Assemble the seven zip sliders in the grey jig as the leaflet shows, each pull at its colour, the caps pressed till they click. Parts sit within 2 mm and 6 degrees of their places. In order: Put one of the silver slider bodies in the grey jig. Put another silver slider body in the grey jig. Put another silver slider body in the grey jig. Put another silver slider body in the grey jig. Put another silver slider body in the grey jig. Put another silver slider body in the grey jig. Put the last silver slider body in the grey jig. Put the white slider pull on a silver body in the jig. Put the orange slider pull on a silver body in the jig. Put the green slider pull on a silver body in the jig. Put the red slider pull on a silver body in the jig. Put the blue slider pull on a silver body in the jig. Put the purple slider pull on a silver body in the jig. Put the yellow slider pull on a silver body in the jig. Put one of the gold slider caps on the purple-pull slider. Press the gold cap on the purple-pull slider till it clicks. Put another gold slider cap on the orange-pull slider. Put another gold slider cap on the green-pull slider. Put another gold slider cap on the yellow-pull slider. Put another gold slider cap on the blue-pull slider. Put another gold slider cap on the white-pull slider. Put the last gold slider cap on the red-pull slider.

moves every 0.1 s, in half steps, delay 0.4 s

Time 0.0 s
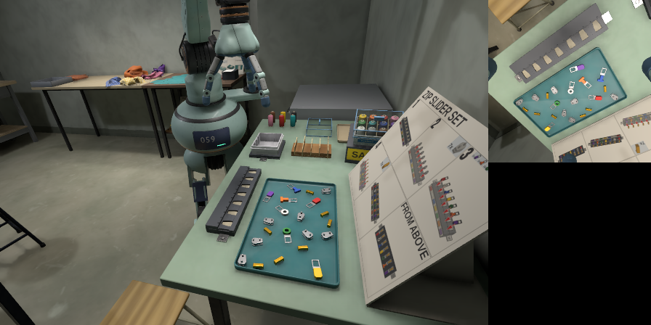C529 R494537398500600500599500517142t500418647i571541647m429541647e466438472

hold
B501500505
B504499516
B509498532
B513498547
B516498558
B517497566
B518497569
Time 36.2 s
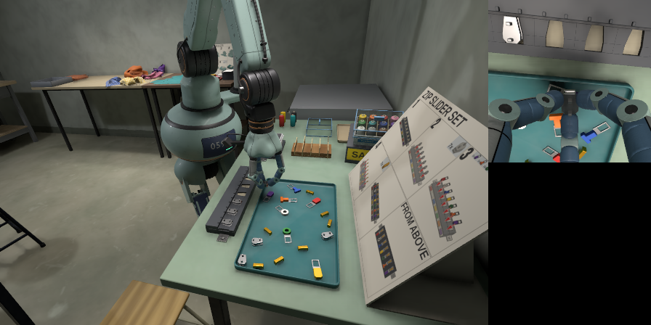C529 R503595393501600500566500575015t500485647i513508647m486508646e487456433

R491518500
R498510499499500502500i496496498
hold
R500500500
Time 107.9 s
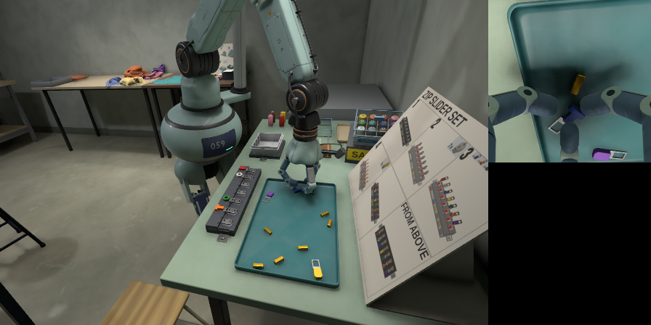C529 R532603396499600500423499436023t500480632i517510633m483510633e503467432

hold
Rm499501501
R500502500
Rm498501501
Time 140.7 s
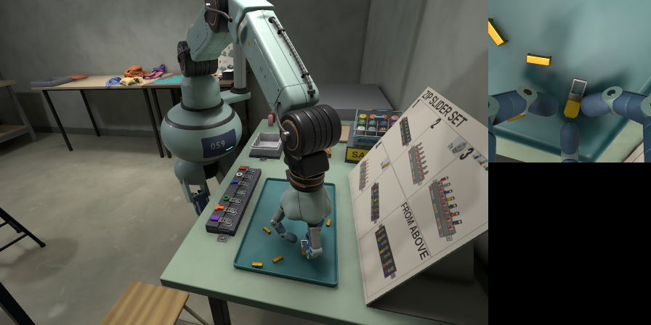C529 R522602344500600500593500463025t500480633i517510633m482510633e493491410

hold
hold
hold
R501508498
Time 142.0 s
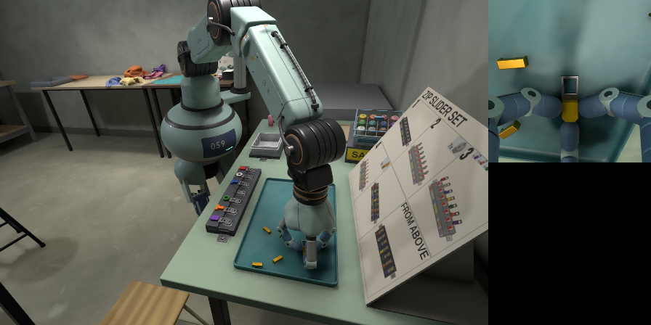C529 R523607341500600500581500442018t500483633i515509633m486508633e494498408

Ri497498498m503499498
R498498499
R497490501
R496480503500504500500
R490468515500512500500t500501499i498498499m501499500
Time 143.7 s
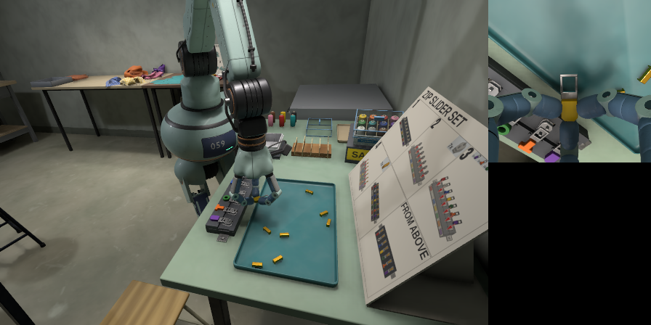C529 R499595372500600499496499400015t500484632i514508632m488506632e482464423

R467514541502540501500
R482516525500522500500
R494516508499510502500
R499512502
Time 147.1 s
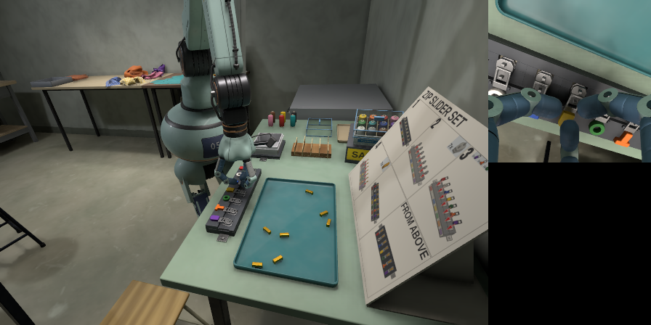C529 R490596394499600500468500405016t500483632i514508632m487507632e480455431

R580502495501392498500
R577502496500396500500
R574506497500398500500
R565508496501410498500
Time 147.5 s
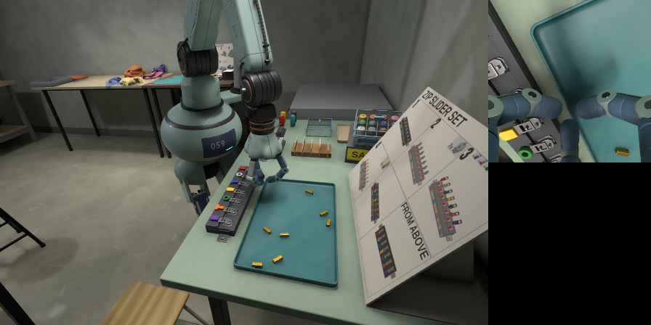C529 R507596393499600499547500412015t500484632i514508632m487508632e488458432

R558512497501422498500
R549516497500434500500
R540520497500446500500
R526522498500464500500
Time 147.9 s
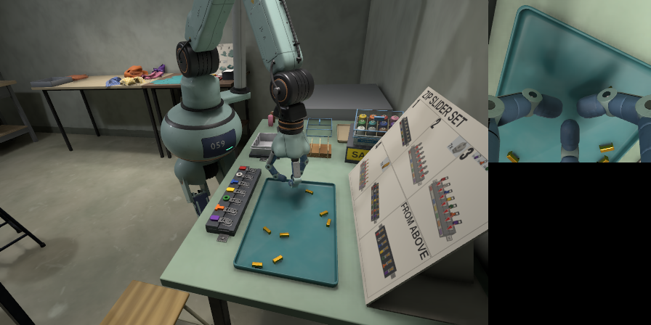C529 R522596392499600499593501463016t500484633i514508632m487508633e497462433

R516522500500480500500
R507514499499490497500
R502504501
R499500502500500500500
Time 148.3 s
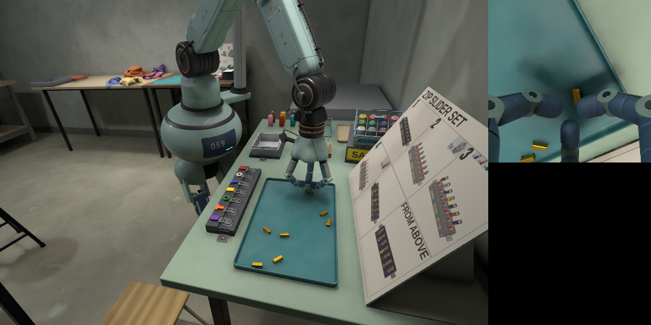C529 R535599392499600500598501519016t500484633i514508632m487508633e503467432

hold
hold
R498506499
R497512501
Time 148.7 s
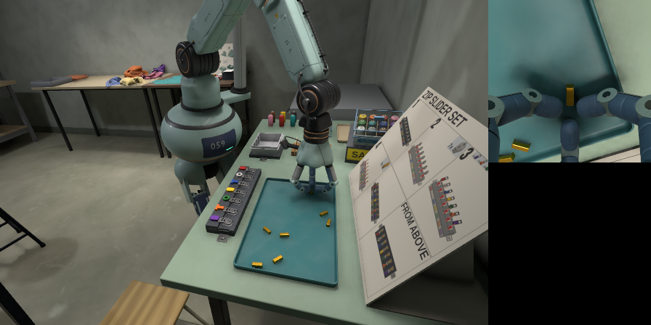C529 R538603391500600499595500533016t500484633i514508632m487508633e504470431

R499514502
R499512502500498500500t500505500i496498500m504497500
R500508500
R500504500t500505500i496498500m505497500
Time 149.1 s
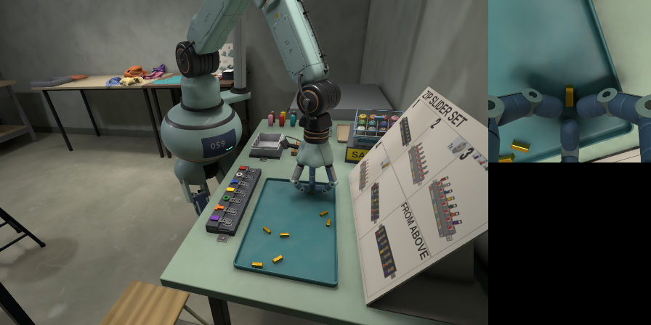C529 R538603391500600500595501533016t500484633i514508632m487508633e505470431

Rt500505500i496498500m505497500
Rt500500499i499500500m505497500
Rt500499499i500500499m505497499
R500502500t500503498i497498497m503499497
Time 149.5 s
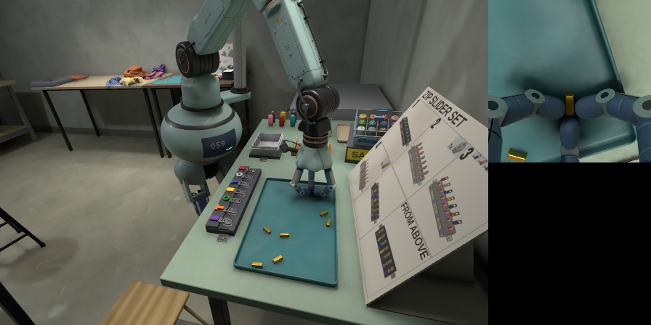C529 R537606392499600500594501533010t500487633i512507633m489507633e505472430

R500500500m501499497
R500496500
R498488499i497497498
R495478497
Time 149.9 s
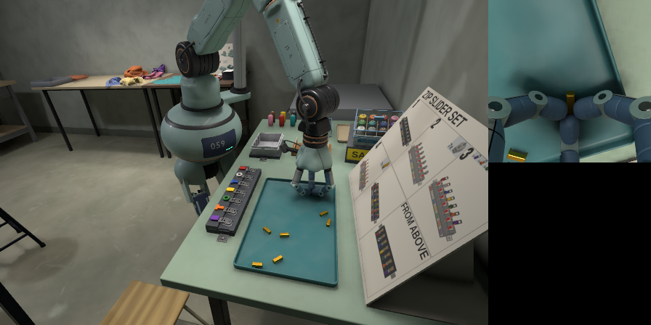C529 R537606392500600500594501533005t500488633i511507633m493504633e505472430

R482464491500496500500
R465458481500492500500
R438460467500486500500
R415470455500482500500
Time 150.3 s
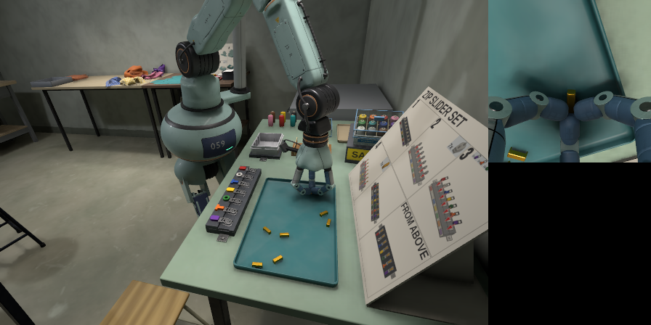C529 R537605392499600500594501533004t500490633i510507633m494503631e505471430

R397482443500478500500
R386492437502474501500
R385498439502474501500
R394502443499476502500
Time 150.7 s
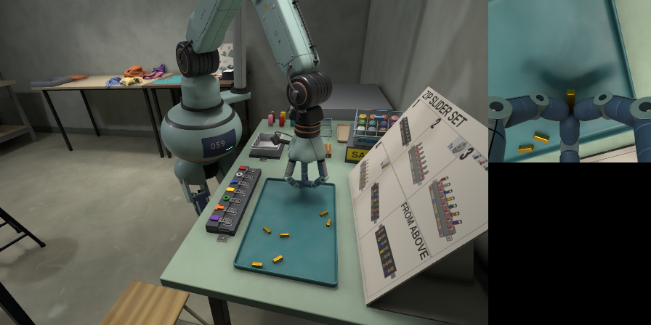C529 R529597387500600499592500539004t500490633i510507633m494503631e498465431

R403504448499478502500
R419506457499482502500
R435508465499486502500
R449512473499488502500
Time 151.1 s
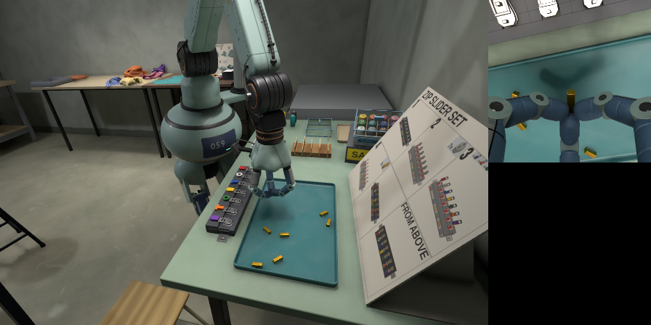C529 R509594376500600500585500553004t500490633i510507633m494503631e486463425

R470518484
R489518494500498500500
R498512499
R500504500
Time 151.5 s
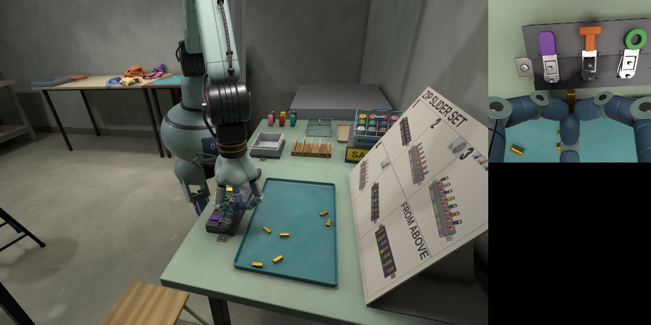C529 R487595365500600500575500566004t500490633i510507633m494503631e477466420

hold
R500500500
R500500500499498502500
R501504498499494502500
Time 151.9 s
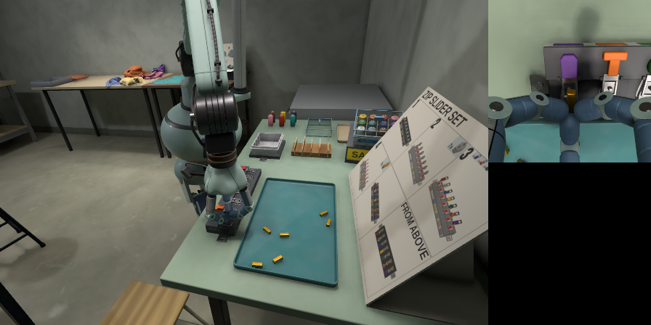C529 R483599363500600500573500569004t500490633i510508633m494503631e475468417

R503506499500492500500
R503508499500494500500
R500508500
R500508500
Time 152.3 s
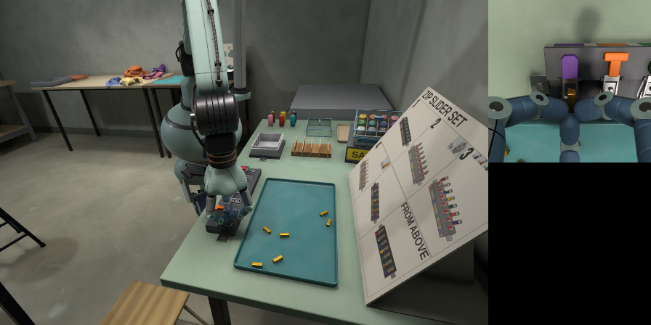C529 R483599363500600500573500569004t500490633i510508633m494503631e475468417

R500508500
R500508500
R500508500
Rt500502498i498495498
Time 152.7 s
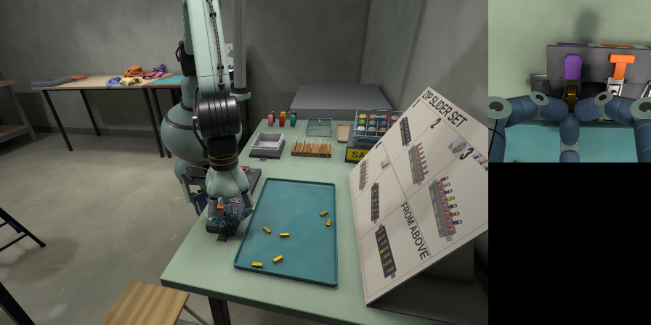C529 R483600363499600500569501572004t500490633i510508633m494503631e475469416

hold
hold
hold
R500506500
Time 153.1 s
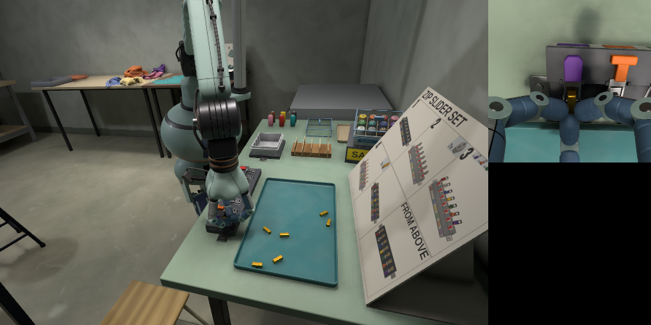C529 R483601363499600500569501572003t500490632i509507632m494503630e475470416

R500508500
hold
hold
Ri499497500m501501501
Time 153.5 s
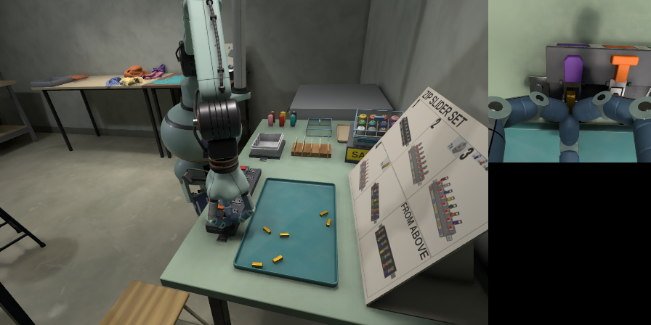C529 R483601363499600500569501572003t500490632i510506632m494503630e475470416

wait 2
R500502500
R499498502
R499496502
hold
R500498500
hold
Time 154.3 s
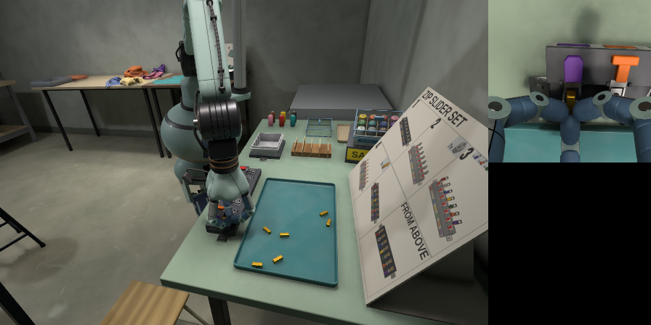C529 R483602363499600500569501572003t500490632i510506632m495504631e475470416

R502502501
R501506503
R499506502
R500506500
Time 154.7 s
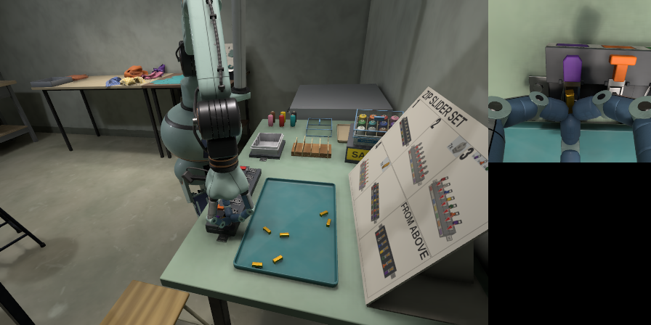C529 R483601363499600500569501572003t500490632i510506633m495504631e475470416

R500506500
R500508500
hold
hold
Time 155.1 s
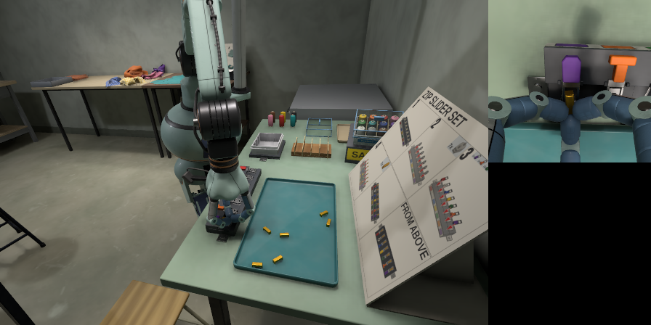C529 R483602363499600500569501572003t500490632i510506633m495504631e475470416

R500502500t500501500i499499500
R500498500
R500498500t500499500i501500500m499501500
R499498502t500497500i503501500m497502500
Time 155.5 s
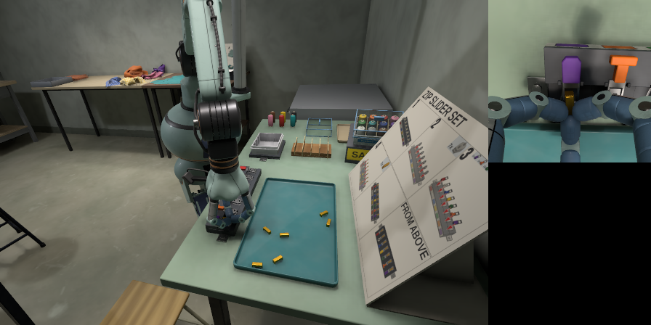C529 R483602363499600500569501572003t500490632i510506632m495504631e476470416

R499496502t500495499i504502499m496502500
R500492500
R501488498t500498500i501501500m495503500
R500488500t500499501m495502501
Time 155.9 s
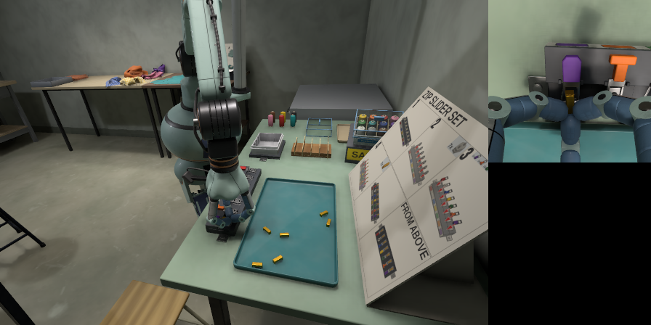C529 R483601363499600500569501572004t500489632i510506633m495504631e475470416

R500492500i500500501
hold
hold
hold
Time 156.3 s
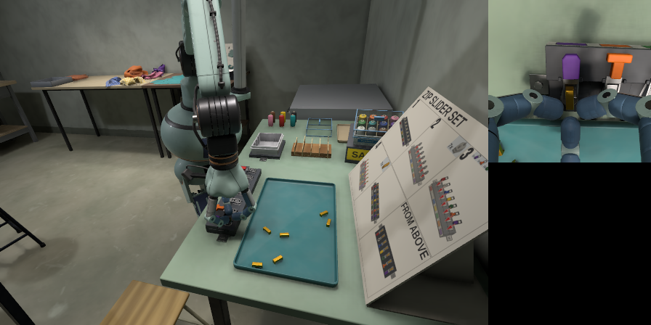C529 R483599363499600500569501572013t500485631i514508632m490507631e475469417

R498504499
R496508498501502498500
R498510499
R499508502
hold
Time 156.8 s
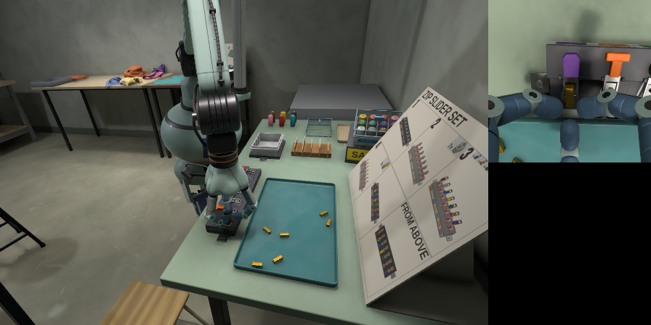C529 R483599363499600500569501572015t500484632i514508633m487508632e475468417

R500502500
Rt500505500i496497500m504498500
hold
Rt500505500i496497500m504498500
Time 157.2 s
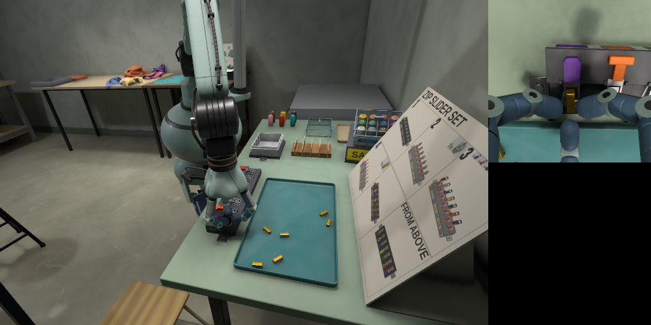C529 R483601363500600500570500571015t500484632i514508633m487508632e475470416

Rt500504500i495498500m504497500
Rt500499500i500500499m504497500
Rm504497500
Rm504498500
Rt500503499i497498498m501500499
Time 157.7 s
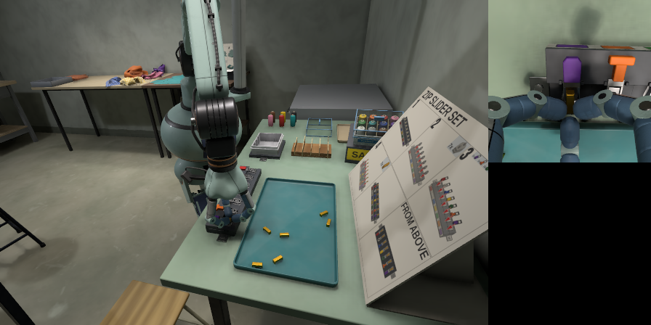C529 R483601363500600500570500571008t500488633i511506633m490506632e475470416

Ri496497498m501500498
hold
hold
Rt500503498
